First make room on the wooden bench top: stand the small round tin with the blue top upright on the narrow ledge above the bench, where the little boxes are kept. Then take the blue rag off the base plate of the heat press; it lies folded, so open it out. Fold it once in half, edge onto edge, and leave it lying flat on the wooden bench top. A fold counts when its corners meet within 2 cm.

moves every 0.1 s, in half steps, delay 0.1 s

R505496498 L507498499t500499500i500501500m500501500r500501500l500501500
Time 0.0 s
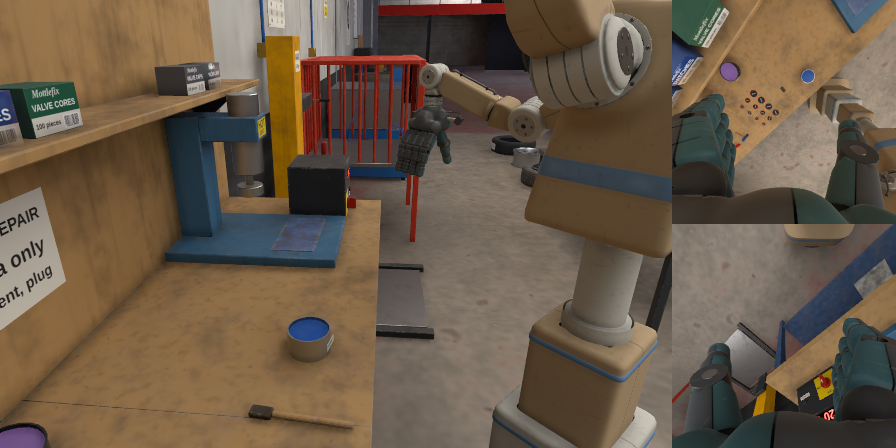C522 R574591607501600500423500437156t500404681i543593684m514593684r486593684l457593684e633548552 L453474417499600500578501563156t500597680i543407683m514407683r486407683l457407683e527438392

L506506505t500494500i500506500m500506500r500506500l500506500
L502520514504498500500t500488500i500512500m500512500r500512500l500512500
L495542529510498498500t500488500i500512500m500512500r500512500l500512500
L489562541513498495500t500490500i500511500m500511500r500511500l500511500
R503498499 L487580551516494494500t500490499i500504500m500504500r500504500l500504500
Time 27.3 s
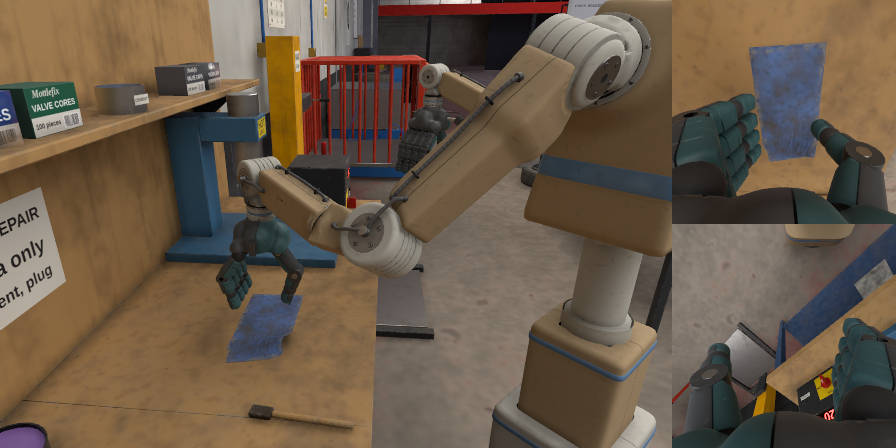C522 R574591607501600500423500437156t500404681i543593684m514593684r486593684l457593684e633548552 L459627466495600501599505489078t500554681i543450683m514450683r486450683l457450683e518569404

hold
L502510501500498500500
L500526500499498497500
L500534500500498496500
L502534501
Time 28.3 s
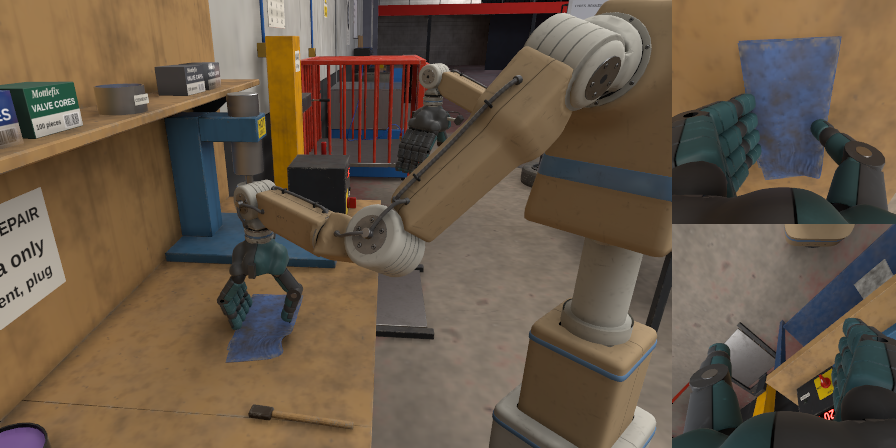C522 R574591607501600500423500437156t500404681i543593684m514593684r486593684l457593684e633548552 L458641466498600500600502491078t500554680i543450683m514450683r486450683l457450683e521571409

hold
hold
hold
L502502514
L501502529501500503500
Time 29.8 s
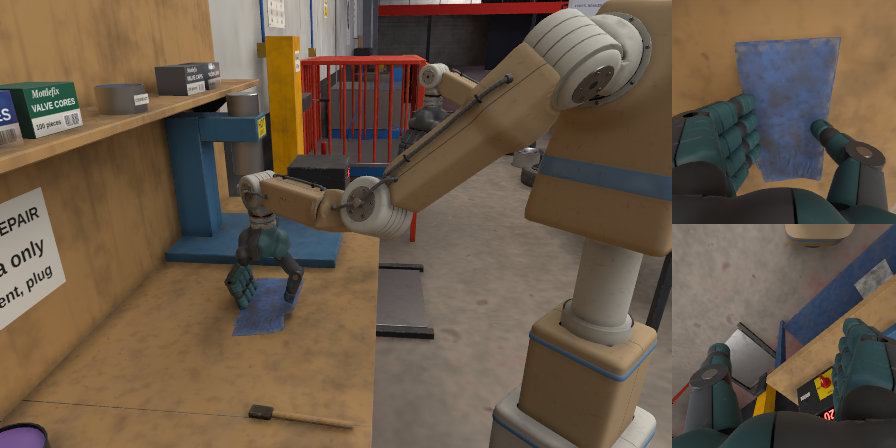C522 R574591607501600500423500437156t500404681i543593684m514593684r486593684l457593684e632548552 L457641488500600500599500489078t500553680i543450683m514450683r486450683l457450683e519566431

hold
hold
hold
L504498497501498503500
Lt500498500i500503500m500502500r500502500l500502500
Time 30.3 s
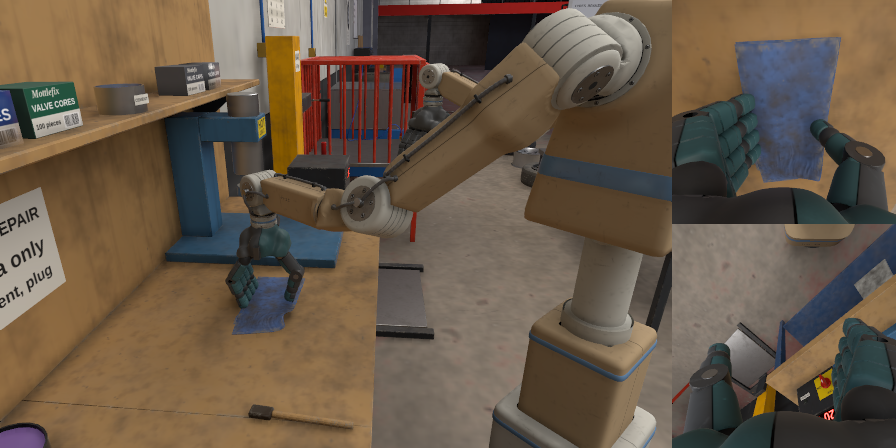C522 R574591607501600500423500437156t500404681i543593684m514593684r486593684l457593684e633548552 L457641489499600500599501489078t500553680i543450683m514450683r486450683l457450683e519566432

L506498496501500503500t500492500m500503500r500503500l500503500
L508500497t500484498i500507499m500507499r500507499l500507499
L509500495t500474495i500511499m500511499r500511499l500511499
L509500495t500474495i500512499m500512499r500512499l500512499
L508498497t500478495i500512499m500512499r500512499l500512499
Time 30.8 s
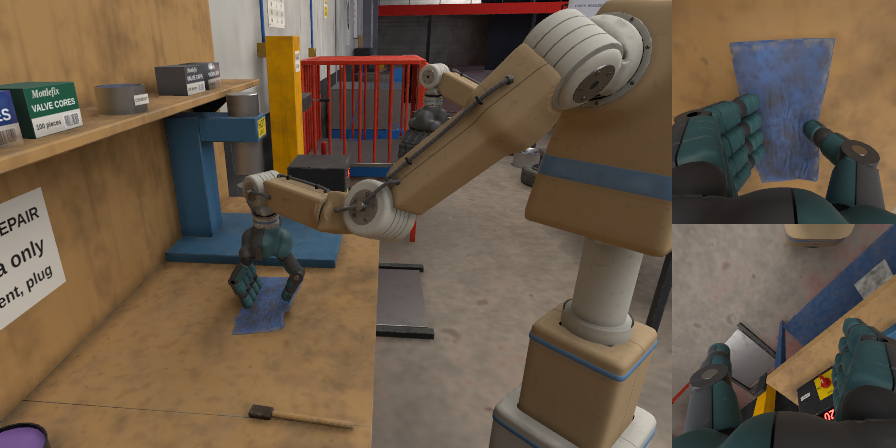C522 R574591607501600500423500437156t500404681i543593684m514593684r486593684l457593684e632548552 L458642488498600500599502489054t500538678i543458683m514458683r486458683l457458683e520567431

L510496498t500487497i500509499m500509499r500509499l500509499
L511496496t500498500i500504500m500504500r500504500l500504500
L511496496t500509504i500499501m500499501r500499501l500499501
L510496498t500517505i500495501m500495501r500495501l500495501
L510496498i500495501m500495501r500495501l500495501
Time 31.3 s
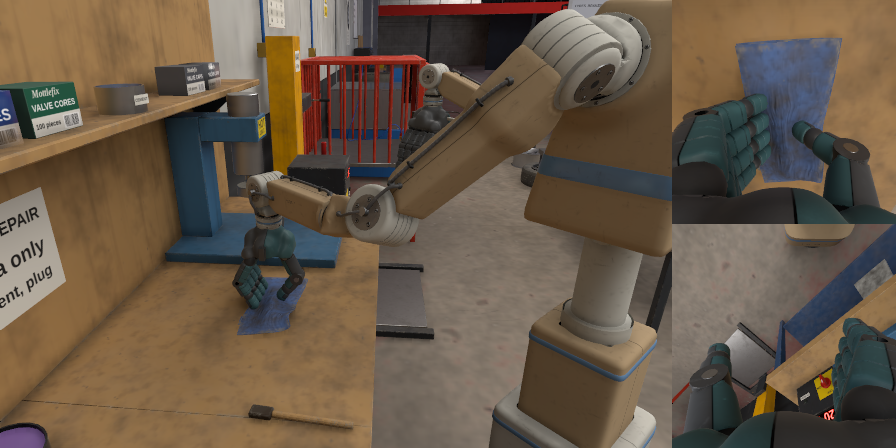C522 R574591607501600500423500437156t500404681i543593684m514593684r486593684l457593684e633548552 L460642488498600500599502489036t500528677i543466683m514466683r486466683l457466683e521569429

Lm500496501r500496501
Lt500507501r500497501
Lt500506501
Lt500506501r500498501
Lt500506501r500498501
hold
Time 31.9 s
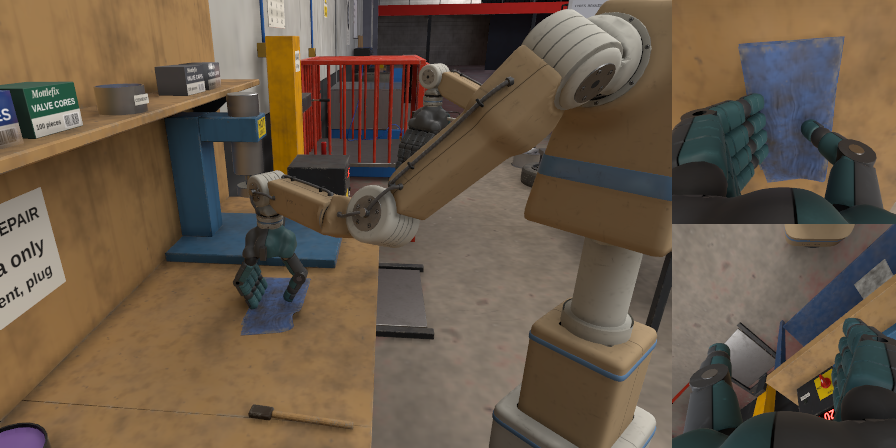C522 R574591607501600500423500437156t500404681i543593684m514593684r486593684l457593684e632548552 L460641488498600500599502489052t500540680i543462683m514462683r486462683l457462683e521569429

Lr500499500
Lt500504501r500501500
L505498498501500503500t500497500i500502500m500501500l500502500
L508498497t500486497i500506499m500506499r500506499l500506499
L510498498t500476494i500510498m500510498r500510498l500510498
L510498498t500473492i500512498m500512498r500512498l500512498
L509496500501500503500t500478493i500511498m500511498r500511498l500511498
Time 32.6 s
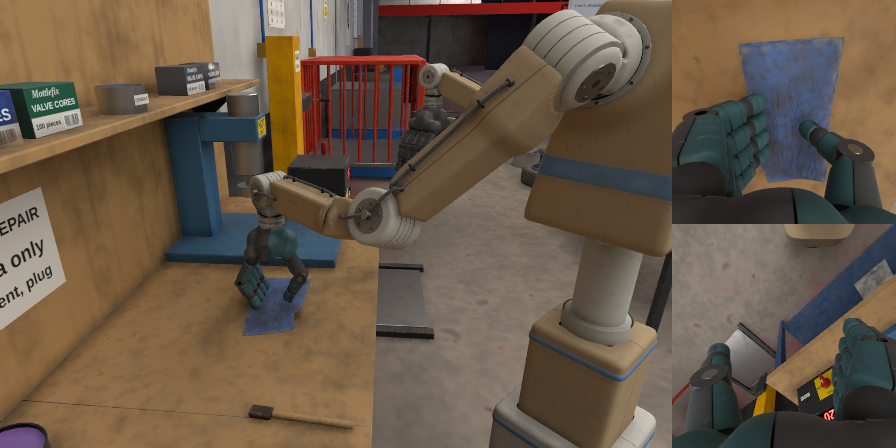C522 R574591607501600500423500437156t500404681i543593684m514593684r486593684l457593684e632548552 L461641488497600501599503489040t500532679i543467683m514467683r486467683l457467683e522570428

L510496498t500486496i500509499m500509499r500509499l500509499
L510494498499500502500t500492499i500507499m500507499r500507499l500507499
L510494498499500502500t500516507i500496502m500496502r500496502l500496502
L509496500501500503500t500513507
L510496498501500503500t500514506i500496502m500496502r500496502l500496502
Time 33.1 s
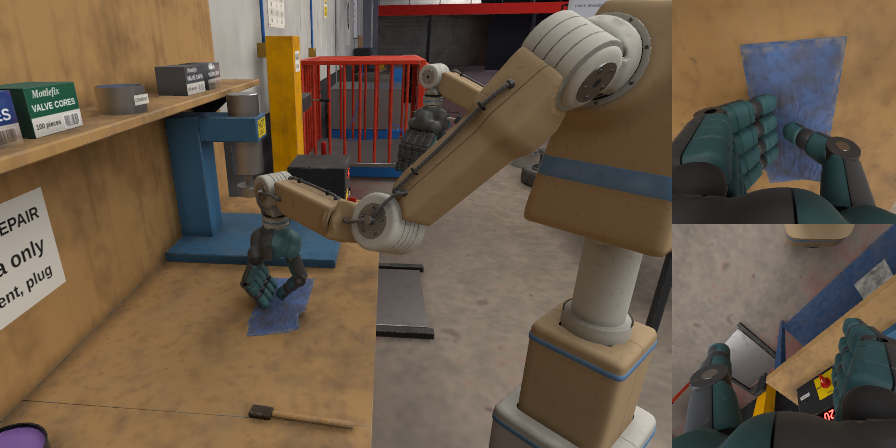C522 R574591607501600500423500437156t500404681i543593684m514593684r486593684l457593684e633548552 L463641488495600501599505489015t500518676i543477682m514477682r486477682l457477682e524572426

L510496498t500506503i500498501m500498501r500498501l500498501
L510498498499500502500t500495499i500502500m500502500r500502500l500502500
L510498498500500504500t500484494i500507498m500507498r500507498l500507498
L510498498t500477490i500511497m500511497r500511497l500511497
L508496497t500504502i500502501m500502501r500502501l500502501
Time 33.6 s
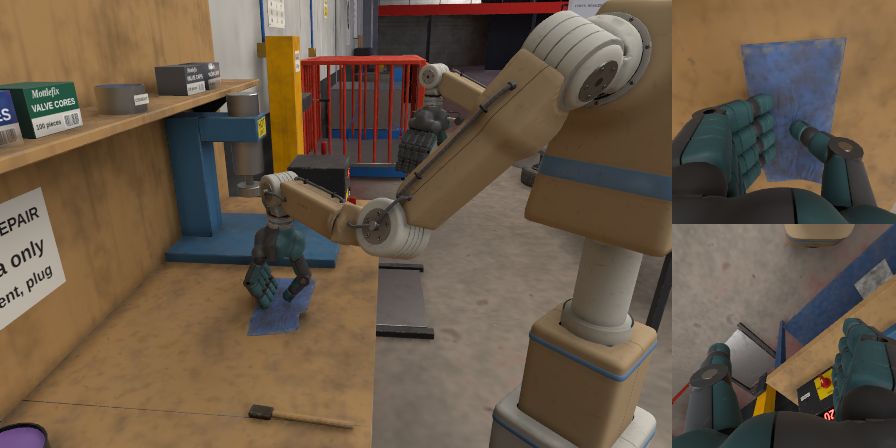C522 R574591607501600500423500437156t500404681i543593684m514593684r486593684l457593684e632548552 L465641488493600501599507489013t500517677i543478682m514478682r486478682l457478682e526574425

L505496498499500502500t500506503i500498501m500498501r500498501l500498501
Lt500500501i500501500m500501500r500501500l500501500
Lt500508504i500500501m500500501r500500501l500500501
hold
Lt500508503
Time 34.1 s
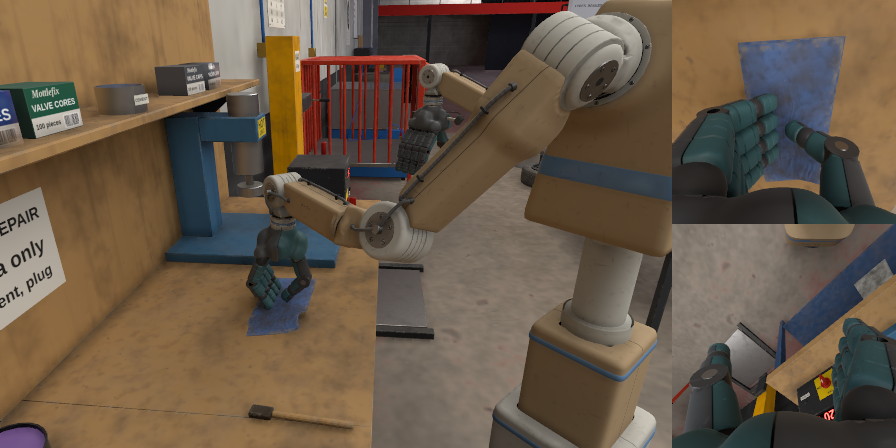C522 R574591607501600500423500437156t500404681i543593684m514593684r486593684l457593684e632548552 L465642487492600501599508489010t500517678i543480683m514480683r486480683l457480683e527575425

Lt500507502
Lt500507502
hold
Lt500506502
L505498498
L506488501499500497500t500505502
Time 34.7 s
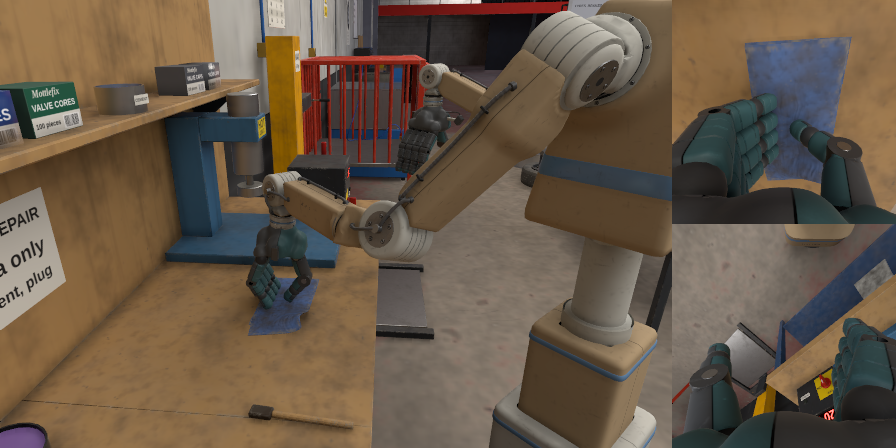C522 R574591607501600500423500437156t500404681i543593684m514593684r486593684l457593684e632548552 L465641488492600501599508489018t500523680i543480683m514480683r486480683l457480683e526574425

L508476502501500494500
L509466504501500494500t500502500
L508466502499500493500t500498499
L506476501
L504488500
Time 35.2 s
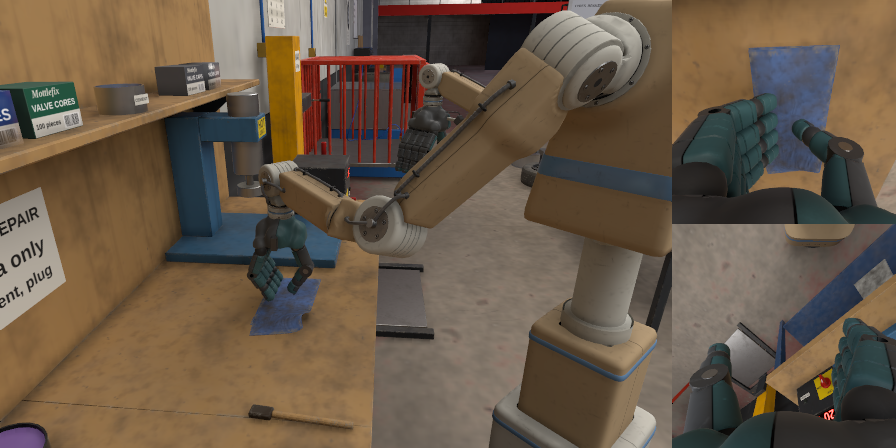C522 R574591607501600500423500437156t500404681i543593684m514593684r486593684l457593684e632548552 L466635489497600500599503488020t500525681i543480683m514480683r486480683l457480683e524572426

hold
hold
L505496485t500502500i500497500m500497500r500497500l500497500
L508498473t500507500i500492500m500492500r500492500l500492500
L507498477t500513500i500487500m500487500r500487500l500487500
Lt500517500i500483500m500483500r500483500l500483500
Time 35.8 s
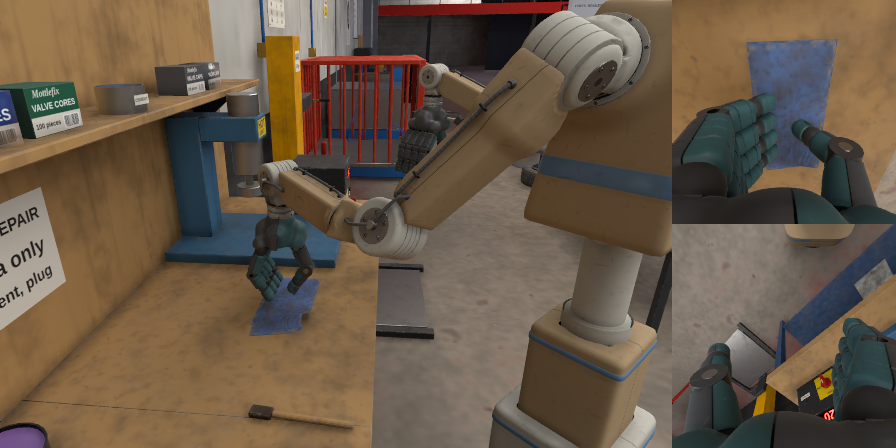C522 R574591607501600500423500437156t500404681i543593684m514593684r486593684l457593684e632548552 L467635486497600500599503488023t500526681i543477684m514477684r486477684l457477684e524573423

Lt500519500i500482500m500482500r500482500l500482500
Lt500520500i500482500m500482500r500482500l500482500
hold
hold
hold
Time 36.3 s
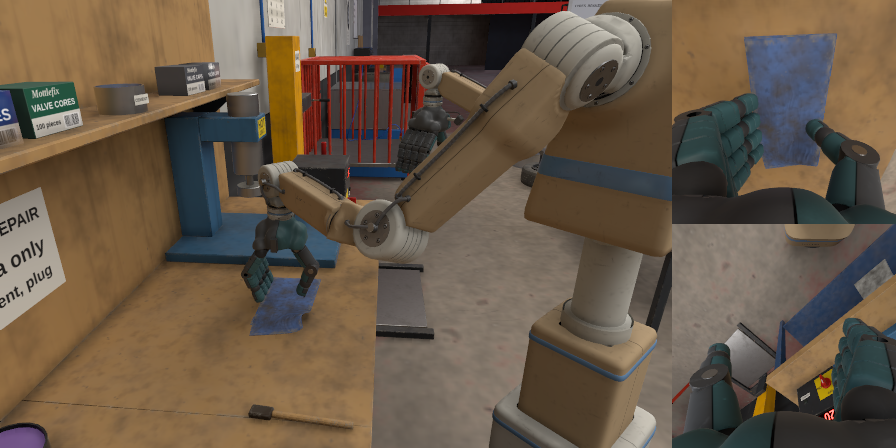C522 R574591607501600500423500437156t500404681i543593684m514593684r486593684l457593684e632548552 L467635485498600500599502488071t500549681i543452684m514452684r486452684l457452684e524573422

hold
hold
hold
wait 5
L504498497
L504510497
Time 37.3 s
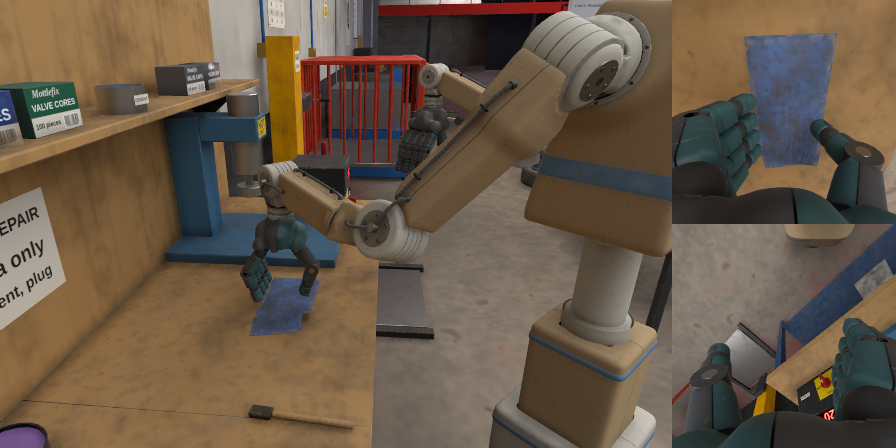C522 R574591607501600500423500437156t500404681i543593684m514593684r486593684l457593684e632548552 L467635485497600500599503488078t500553681i543450684m514450684r486450684l457450684e524573422

L504522495
L504528495
L504524497500500500500
L504512500
L504502500
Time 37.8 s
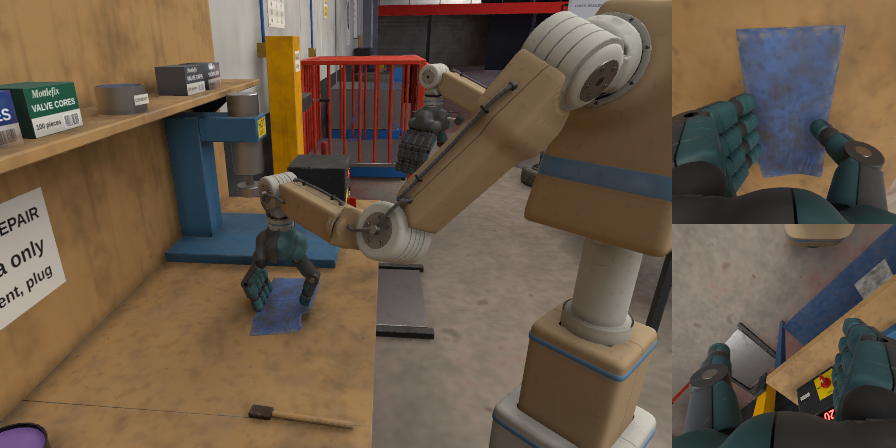C522 R574591607501600500423500437156t500404681i543593684m514593684r486593684l457593684e632548552 L467641484498600500599502488078t500553681i543450684m514450684r486450684l457450684e525574423

hold
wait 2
Lt500498500i500502500m500502500r500502500l500502500
L507500499t500492499i500503500m500503500r500503500l500503500
L510500498t500484497i500507499m500507499r500507499l500507499
L510500498t500474495i500511499m500511499r500511499l500511499
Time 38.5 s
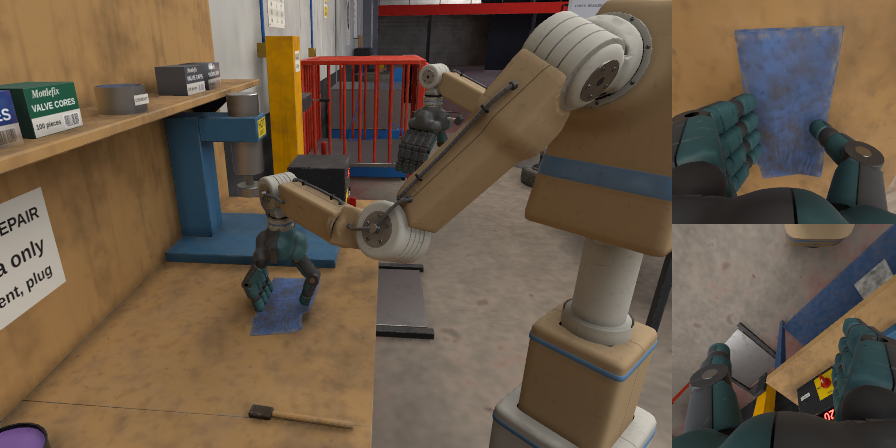C522 R574591607501600500423500437156t500404681i543593684m514593684r486593684l457593684e632548552 L468641484499600500599501488070t500548680i543453683m514453683r486453683l457453683e525574423

L510500498t500472494i500513498m500513498r500513498l500513498
L510498498501500503500i500512499m500512499r500512499l500512499
L510498498t500488498i500509499m500509499r500509499l500509499
L510496498t500499501i500503500m500503500r500503500l500503500
L510496498t500510504i500499501m500499501r500499501l500499501
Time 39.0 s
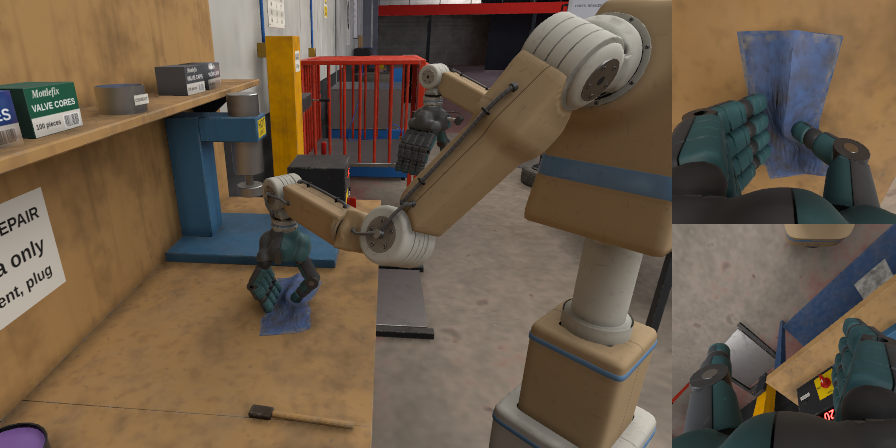C522 R574591607501600500423500437156t500404681i543593684m514593684r486593684l457593684e632548552 L469642484497600500599503488031t500524675i543467682m514467682r486467682l457467682e527575422

L510496498499500502500t500516505i500495502m500495502r500495502l500495502
Lt500517504
L507498499t500515504l500496501
L505500498t500513503i500499500m500499500r500499500l500498500
Lt500511502l500499500
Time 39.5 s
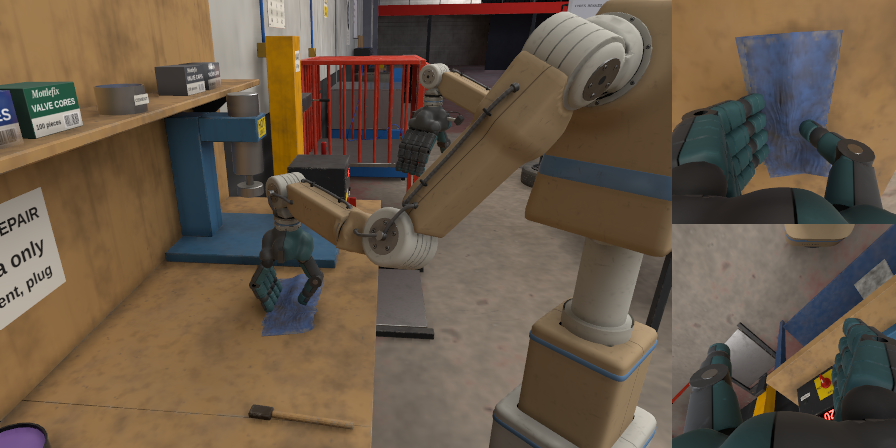C522 R574591607501600500423500437156t500404681i543593684m514593684r486593684l457593684e632548552 L470641484497600500599503488050t500538680i543463684m514463684r486463684l457463684e528576421

Lt500509501
Lt500508501
Lt500506501
Lt500504501
L504504495501500503500
L506504496t500496500i500502500m500502500r500502500l500502500
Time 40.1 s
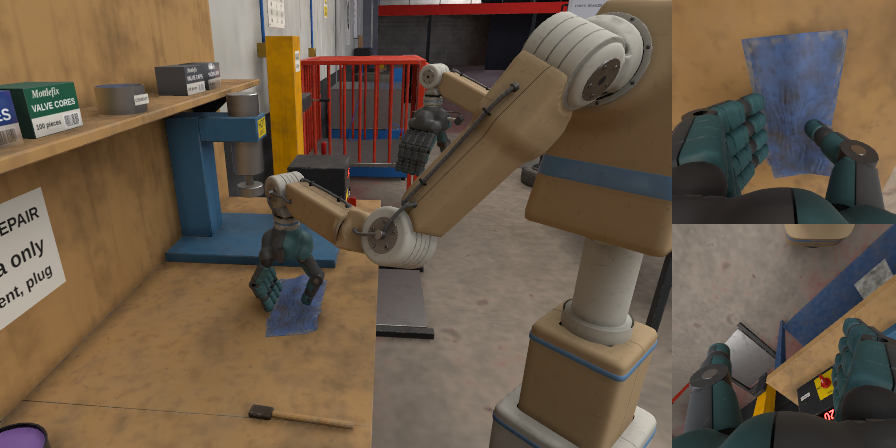C522 R574591607501600500423500437156t500404681i543593684m514593684r486593684l457593684e632548552 L470641484497600500599503488057t500545681i543462684m514462684r486462684l457462684e527576421

L508504497t500495500
L509504495t500494500i500505500m500505500r500505500l500505500
L509504495t500494500
L508504497t500494500i500505500m500505500r500505500l500505500
L508504497500500504500t500494500
